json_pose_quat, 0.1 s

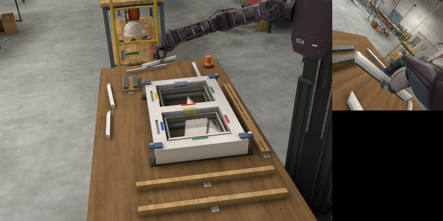R 334 -677 956, -2 -20 -98, -16 -97 20, 14, tips 13 24 104, 19 50 105, 6 50 105, -8 34 48, -18 35 43. Base. Camera 1281 712 1675, -49 -70 -52, -80 60 -5
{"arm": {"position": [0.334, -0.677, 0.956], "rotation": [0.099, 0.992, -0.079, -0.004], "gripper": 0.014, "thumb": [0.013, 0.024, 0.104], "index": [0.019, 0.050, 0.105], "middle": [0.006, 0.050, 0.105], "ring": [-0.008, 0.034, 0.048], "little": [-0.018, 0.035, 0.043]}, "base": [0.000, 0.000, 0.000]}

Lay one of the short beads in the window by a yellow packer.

{"arm": {"position": [0.362, -0.629, 0.969], "rotation": [0.095, 0.994, 0.051, 0.004], "gripper": 0.000, "thumb": [0.013, 0.034, 0.101], "index": [0.019, 0.045, 0.104], "middle": [0.005, 0.045, 0.102], "ring": [-0.008, 0.035, 0.047], "little": [-0.018, 0.034, 0.044]}}
